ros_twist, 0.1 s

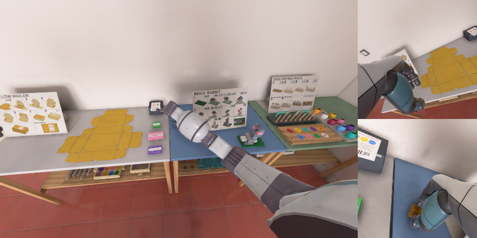R 825 -233 26, 0 0 -100, 73 -68 0, 13, tips 21 35 153, 23 81 155, 9 55 91. L 589 478 394, 1 0 -100, -100 0 -1, 36, tips 21 -30 154, 30 -86 154, 5 -87 154. Base. Camera 169 -27 711, 69 -23 -69, -32 -95 0

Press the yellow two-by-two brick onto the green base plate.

right_twist: {linear: {x: 0.000, y: 0.000, z: 0.000}, angular: {x: 0.00, y: 0.00, z: 0.00}}
right_gripper: {position: 0.000}
right_thumb: {thumb_x: 0.005, thumb_y: 0.027, thumb_z: -0.010}
right_index: {index_x: 0.006, index_y: -0.029, index_z: -0.013}
right_middle: {middle_x: 0.000, middle_y: 0.000, middle_z: -0.021}
left_twist: {linear: {x: 0.000, y: 0.000, z: 0.000}, angular: {x: 0.00, y: 0.00, z: 0.00}}
left_gripper: {position: 0.036}
left_thumb: {thumb_x: 0.000, thumb_y: 0.000, thumb_z: 0.000}
left_index: {index_x: 0.000, index_y: 0.000, index_z: 0.000}
left_middle: {middle_x: 0.000, middle_y: 0.000, middle_z: 0.000}
cmd_vel: {linear: {x: 0.000, y: 0.000}, angular: {z: 0.00}}
